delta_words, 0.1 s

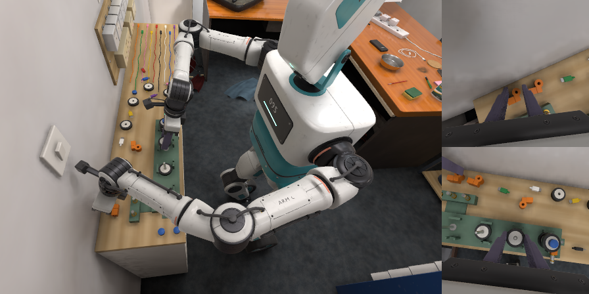R -139 726 522, -25 97 -3, -12 0 99, 46. L -293 752 279, -37 93 6, 16 0 99, 37. Base. Camera 1617, 9 82 57, 99 -10 0

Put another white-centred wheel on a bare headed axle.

R down 25 tipaway 0 close 10 L down 18 away 1 tipaway 0 B500500500
